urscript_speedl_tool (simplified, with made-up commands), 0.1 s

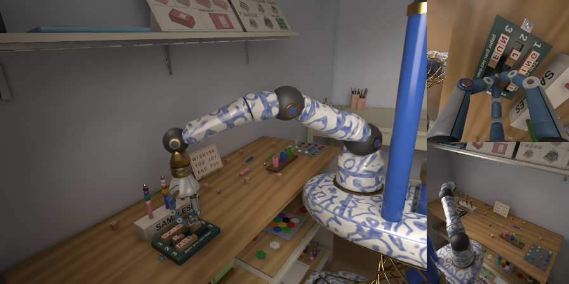R -114 471 676, 4 100 -6, -69 7 72, 9, tips 0 -7 143, 14 4 145, -15 4 146. Base. Camera 546, -3 32 95, 100 9 0

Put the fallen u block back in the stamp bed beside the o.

speedl(in_tool([-0.236, 0.072, -0.049, 0.08, 0.07, 0.88]), a=5)
rq_move(255)
set_thumb([0.000, 0.000, 0.000])
set_index([0.000, 0.000, 0.000])
set_middle([0.000, 0.000, 0.000])
set_base([0.000, 0.000, 0.00])
